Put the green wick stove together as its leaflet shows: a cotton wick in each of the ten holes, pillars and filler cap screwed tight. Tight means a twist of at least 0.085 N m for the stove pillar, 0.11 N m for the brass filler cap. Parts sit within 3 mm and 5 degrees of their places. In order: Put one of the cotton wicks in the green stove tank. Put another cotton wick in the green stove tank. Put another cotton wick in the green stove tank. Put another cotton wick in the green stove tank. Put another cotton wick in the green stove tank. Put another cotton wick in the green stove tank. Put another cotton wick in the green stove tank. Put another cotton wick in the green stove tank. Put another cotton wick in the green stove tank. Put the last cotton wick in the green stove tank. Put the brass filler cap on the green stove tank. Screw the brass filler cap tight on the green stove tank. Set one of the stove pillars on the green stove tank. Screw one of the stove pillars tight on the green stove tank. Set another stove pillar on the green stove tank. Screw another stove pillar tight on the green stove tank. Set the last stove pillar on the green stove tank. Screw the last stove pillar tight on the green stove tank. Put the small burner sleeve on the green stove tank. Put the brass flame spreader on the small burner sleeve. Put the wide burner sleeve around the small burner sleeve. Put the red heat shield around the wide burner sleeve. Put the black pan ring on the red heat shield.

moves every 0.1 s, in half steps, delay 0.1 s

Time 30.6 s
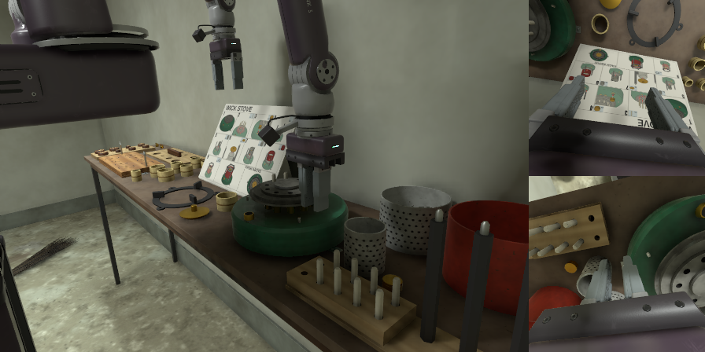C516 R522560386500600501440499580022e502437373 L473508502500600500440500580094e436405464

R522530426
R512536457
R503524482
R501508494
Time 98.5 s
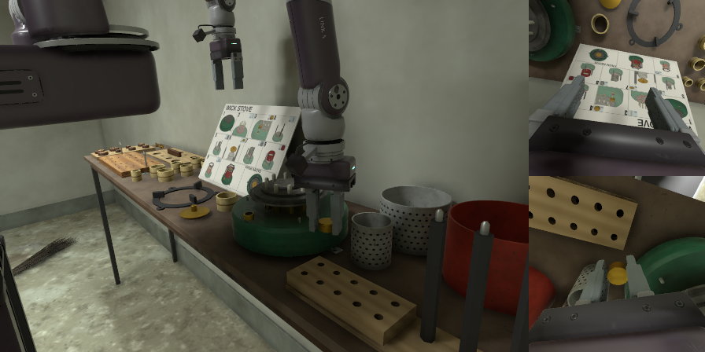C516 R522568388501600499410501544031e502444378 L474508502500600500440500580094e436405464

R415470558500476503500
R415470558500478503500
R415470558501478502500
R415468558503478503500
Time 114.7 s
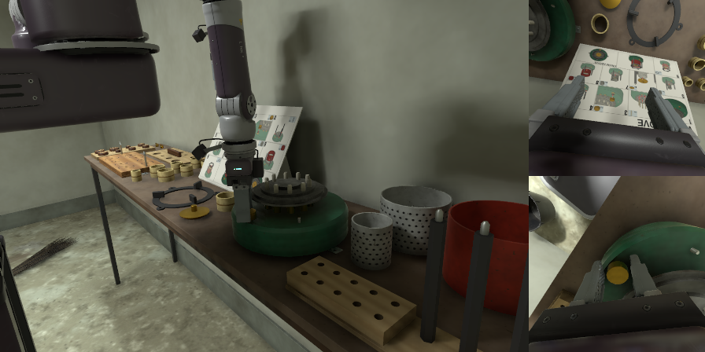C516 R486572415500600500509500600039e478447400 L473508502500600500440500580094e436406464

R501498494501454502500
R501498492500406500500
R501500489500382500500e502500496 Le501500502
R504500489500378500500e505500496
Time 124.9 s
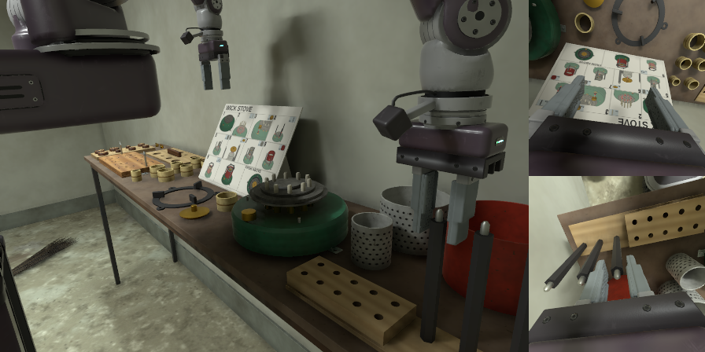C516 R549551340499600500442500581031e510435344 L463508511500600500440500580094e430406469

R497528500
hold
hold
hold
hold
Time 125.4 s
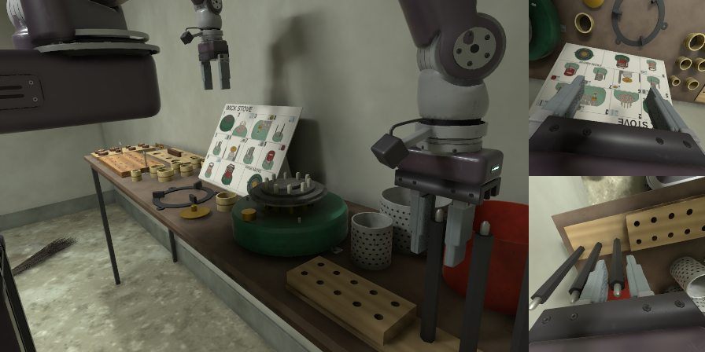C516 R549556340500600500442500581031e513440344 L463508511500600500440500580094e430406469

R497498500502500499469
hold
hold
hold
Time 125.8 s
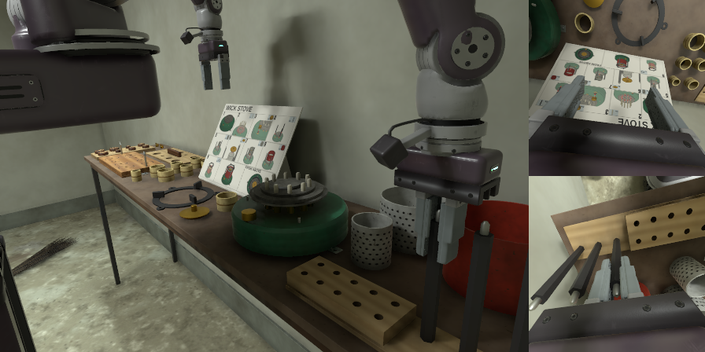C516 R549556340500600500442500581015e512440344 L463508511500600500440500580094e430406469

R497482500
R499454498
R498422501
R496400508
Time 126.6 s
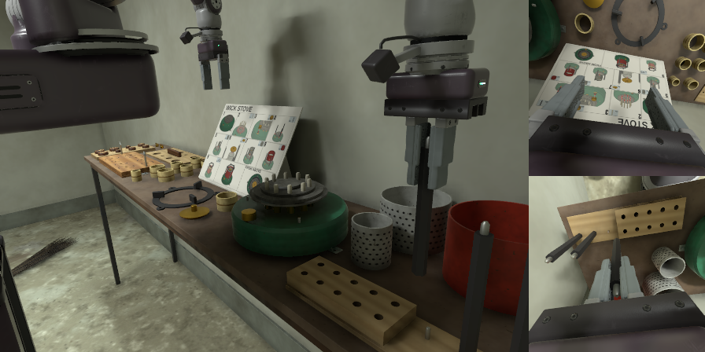C516 R548535350500600499436500577015e505424349 L463508511500600500440500580094e430406469

R479484612500474500500
R479484612502474499500
R479484612503474500500
R479486612503474500500
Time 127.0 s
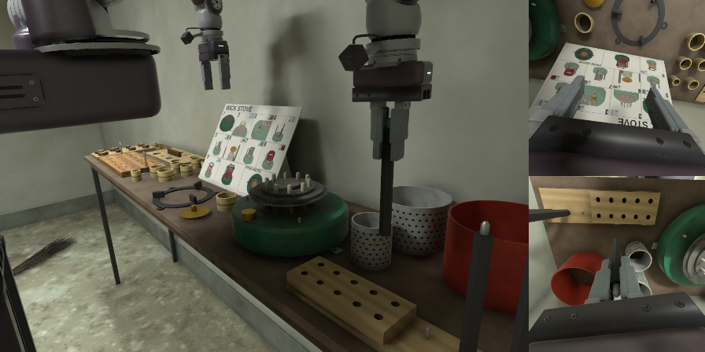C516 R544532376501600499421501562015e500421364 L463508511500600500440500580094e430406469

R480486613501474502500
R480486613501474502500
R480484613503474500500
R479486612503474500500
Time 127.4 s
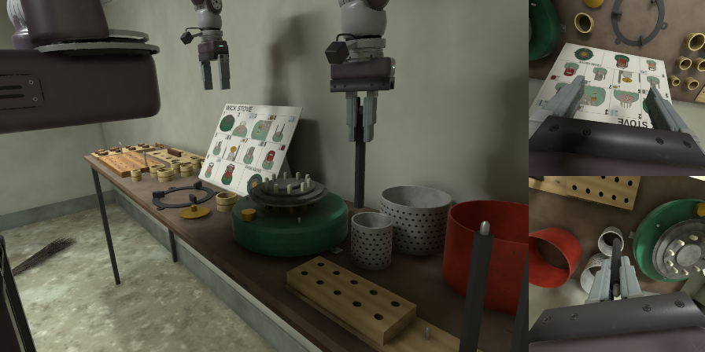C516 R540530396500600499412500548015e499421373 L463508511500600500440500580094e430406469

R479484612503474500500
R480486613503474500500
R480486613502476499500
R480486613502476499500
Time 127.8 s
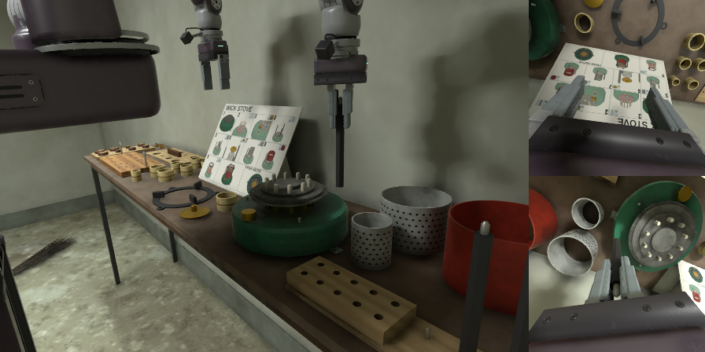C516 R536527422500600499404501530015e496424388 L463508511500600500440500580094e430406469

R478486613503474500500
R479486612501474502500
R483498593503476500500e501530558 Le501500502
R489520563503480500500e505530545
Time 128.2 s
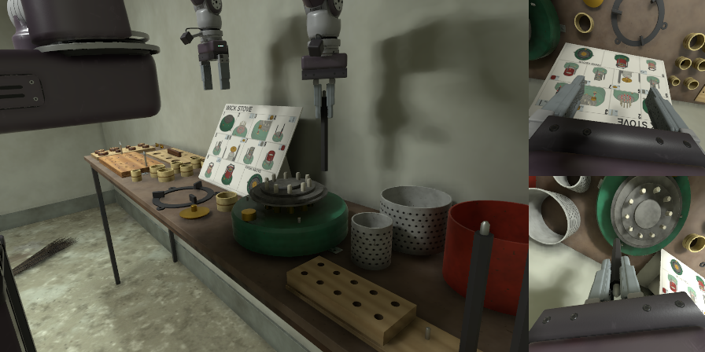C516 R533525443500600499401500514015e495429397 L463508511500600500440500580094e430406469

R494528531502488499500
R498516510502494499500
hold
hold
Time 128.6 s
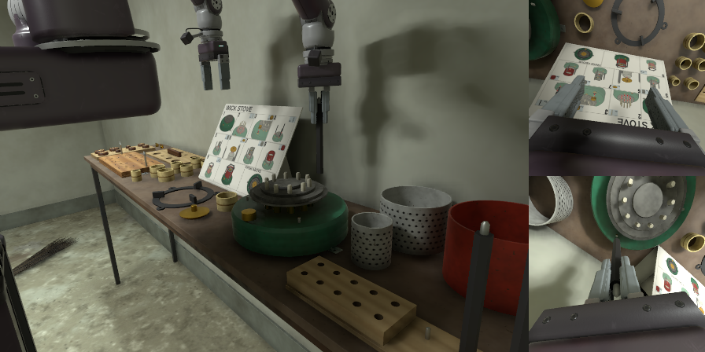C516 R532529449500600500400500506015e495433403 L463508511500600500440500580094e430405469

hold
R499498498
R499500498
R499516496
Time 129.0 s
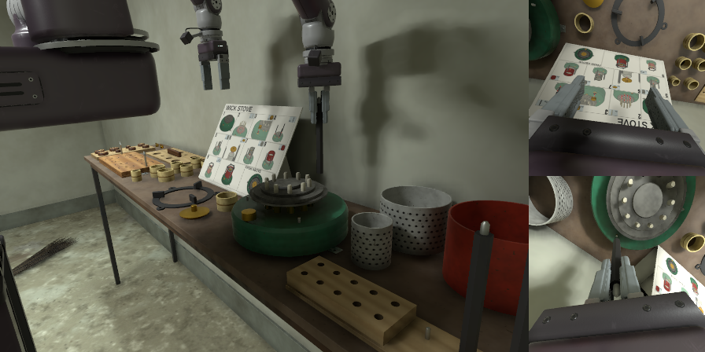C516 R532529449500600500400500506015e495433404 L463508511500600500440500580094e430405469

R498532494
R498540491
R498536494
R499528496
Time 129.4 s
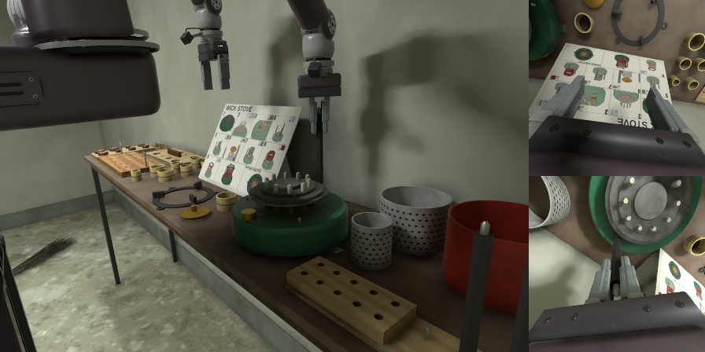C516 R532536448500600500400500506015e496437404 L463508511500600500440500580094e430405469

R499520498
R499516496
R499514496
R500508497
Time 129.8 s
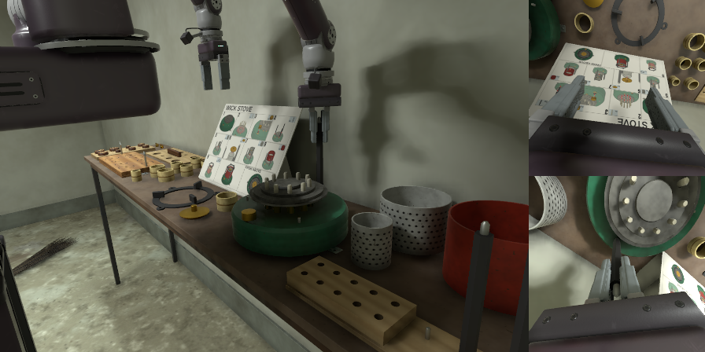C516 R532541448500600500400500506015e497440405 L463508511500600500440500580094e430405469

R499502498500508500500
R499502498500544500500
R499502498500584500500
R499502498500606500500
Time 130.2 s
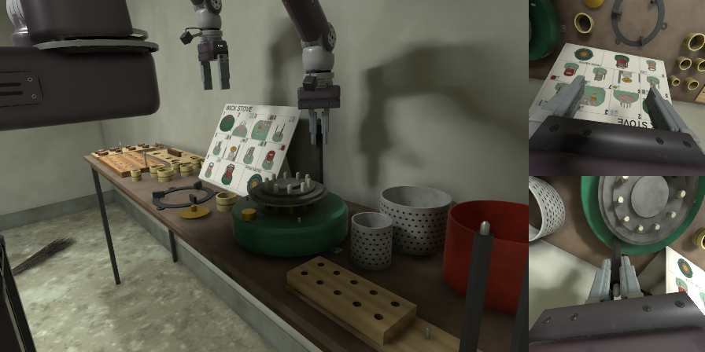C516 R532541448500600500404500526015e497441405 L463508511500600500440500580094e431405469

R499502498500610500500
R499502498500610500500
R499502498500612500500
R499502498500610500500
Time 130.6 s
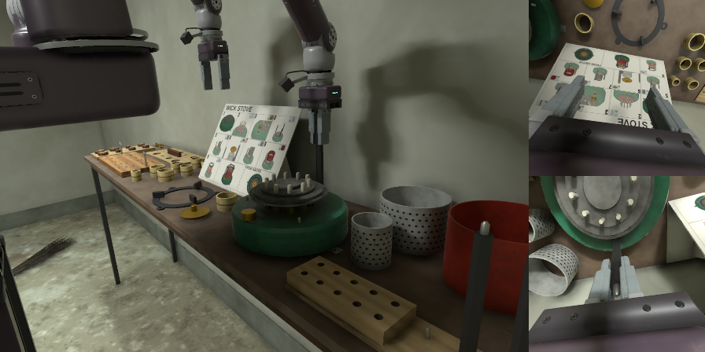C516 R532541448500600500450500587015e497441405 L463508511500600500440500580094e431406469

R497502500500612500500
R497502500499610498500
R497502500499610498500
R497502500499610498500
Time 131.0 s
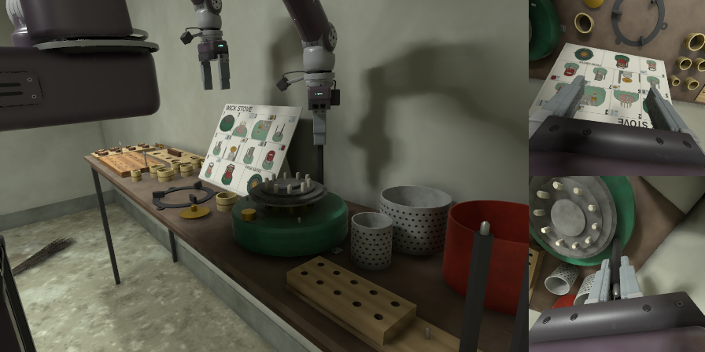C516 R532541448500600500527500596015e497441405 L463508511500600500440500580094e431406469

R497502500499612498500
R497502500499610498500
R498502501499610498500
R498502501499612498500
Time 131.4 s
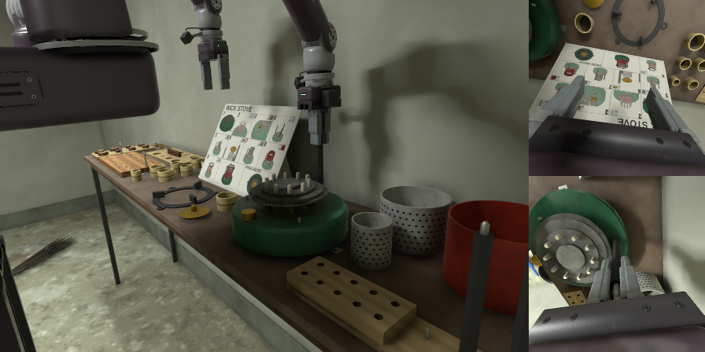C516 R532541448500600500588500548015e497441405 L463508511500600500440500580094e431406469

R498502501499604498500
R498502501500566500500
R498502501500526500500
hold
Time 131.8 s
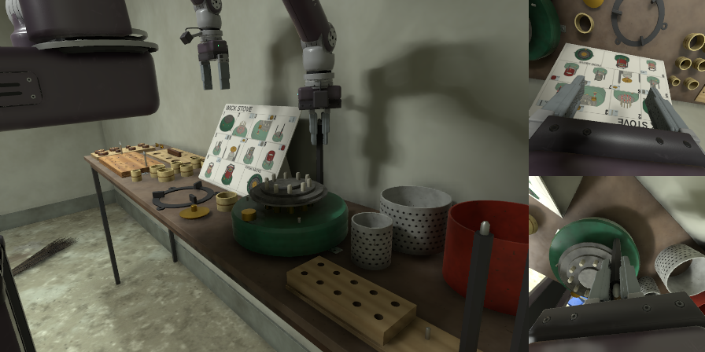C516 R532541448500600501600500491015e497441405 L463508511500600500440500580094e431406469

hold
R498502501498500501510
R498502501498500501508
hold
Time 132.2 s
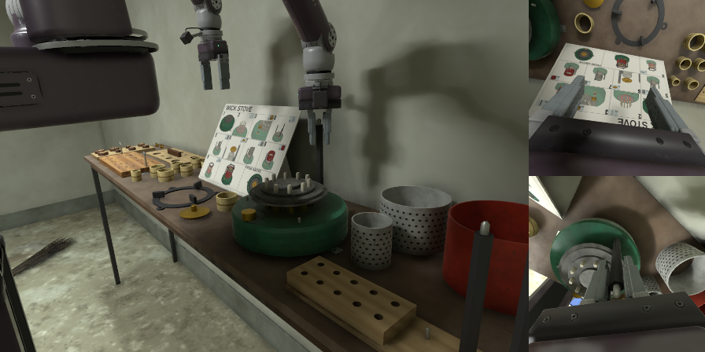C516 R532542448500600500600500490025e497441405 L463508511500600500440500580094e431406469

hold
R499498496502492499500
R498498494502450499500
R498498494500404500500
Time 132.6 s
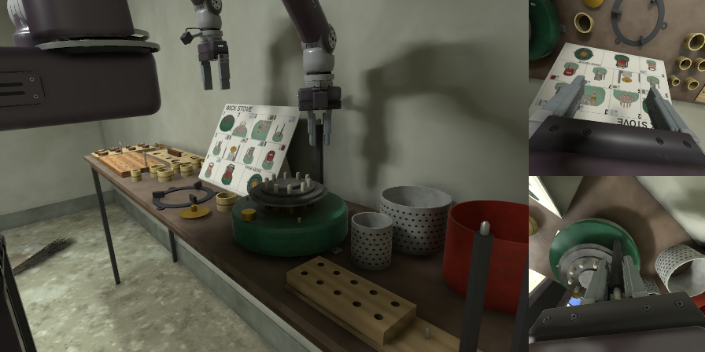C516 R532542448500600500600500496023e497441406 L463508512500600500440500580094e430405469

R499498496500382500500
R500498497500378500500
R499498498500376500500
R499498498500374500500
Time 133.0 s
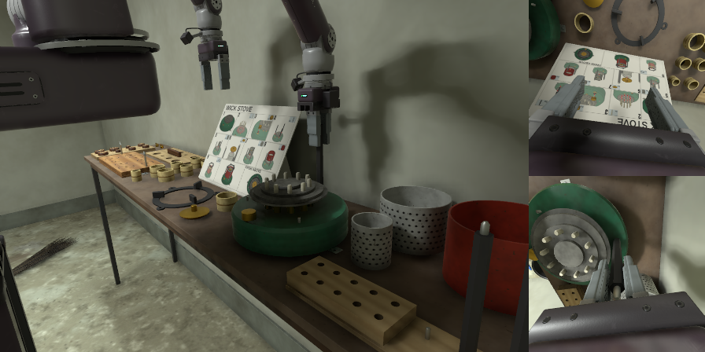C516 R532542448501600500570500572023e497441406 L463508512500600500440500580094e430405469

R499498498501376502500
R500498497501376502500
R500498497500376500500
R500498497500376500500
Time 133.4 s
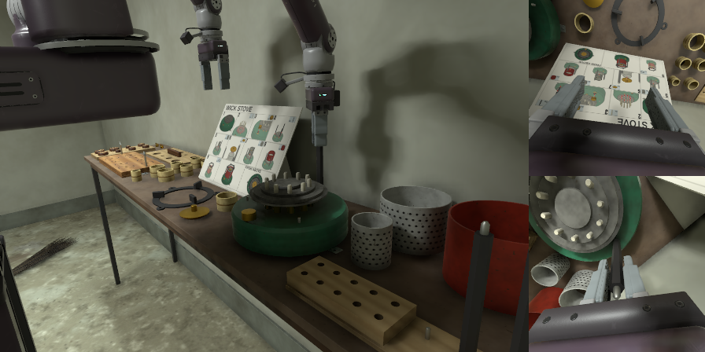C516 R532542448500600500487500599023e497441406 L463508511500600500440500580094e430405469

R499498498500378500500
R497498497500378500500
R497498497500378500500
R499498498500376500500
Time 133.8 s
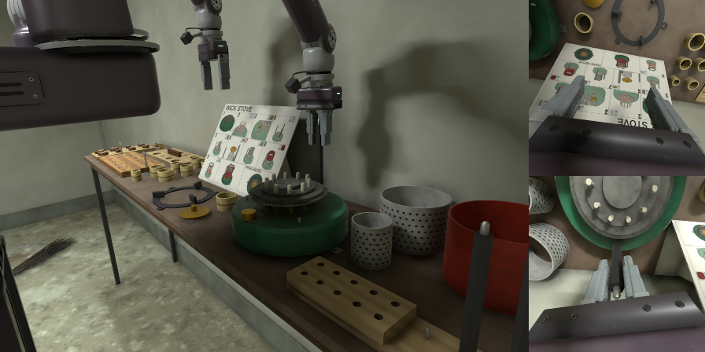C516 R532542448500600500409500542023e497440406 L463508511500600500440500580094e430405469

R500500497500374500500
R499500496500376500500
R499498496500378500500
R499498498500376500500
